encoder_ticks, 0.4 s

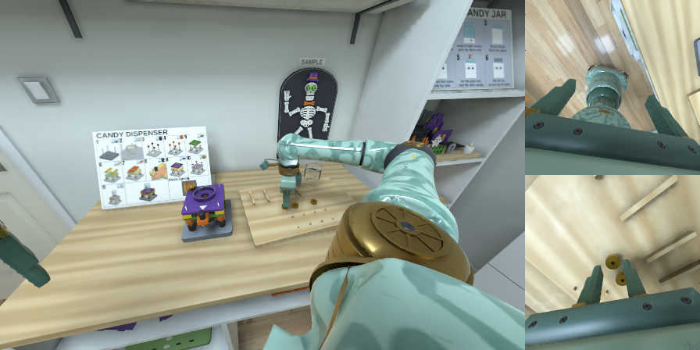R joints 104 105 -99 110 120 -103 13, 323 -554 58, -1 1 -100, 41 -91 -1, 32. L joints 140 15 -100 98 161 -105 111, 412 18 285, 0 0 -100, 0 -100 0, 110. Torso joints 261. Base. Head -60 32. Camera 144 -77 478, 43 -73 -53, -86 -51 0
3230,3240,927,3295,3412,875,2192,32,3646,2220,908,3161,3879,854,3313,110,261,0,0,2048,1371,2410

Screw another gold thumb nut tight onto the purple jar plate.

3215,3234,886,3291,3359,951,2152,32,3646,2220,908,3161,3879,854,3313,110,261,0,0,2048,1371,2410
